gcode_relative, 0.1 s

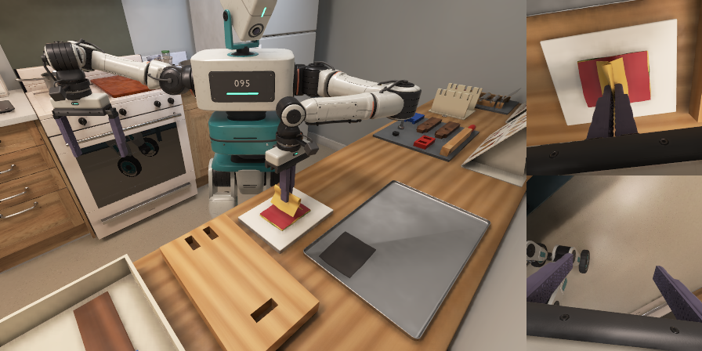R 316 -409 197, 0 0 -100, 0 -100 0, 128. L 372 136 79, 0 0 -100, 69 -72 0, 4. Base. Camera 1004 86 565, -84 -2 -55, -2 100 -1

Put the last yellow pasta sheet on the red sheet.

T2 G91 G1 X0.8 Y0.1 Z-8.5 A0.0 B0.0 C0.0 S6.3
